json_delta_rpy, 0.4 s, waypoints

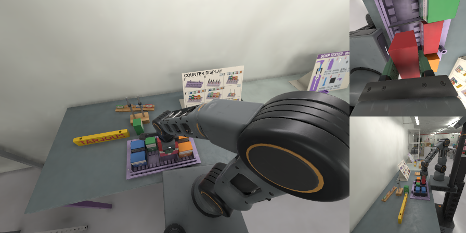R 268 157 156, 0 -1 -100, 100 9 0, 44. Base. Camera 14 157 709, 61 -8 -79, -13 -99 0

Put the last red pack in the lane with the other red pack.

{"arm": {"position": {"x": -0.1, "y": -0.4, "z": -16.5}, "rotation": {"roll": 0.1, "pitch": -0.1, "yaw": -0.1}, "grip": 0.42}, "base": {"forward": 0.1, "left": 0.0, "turn_left": 0.0}}
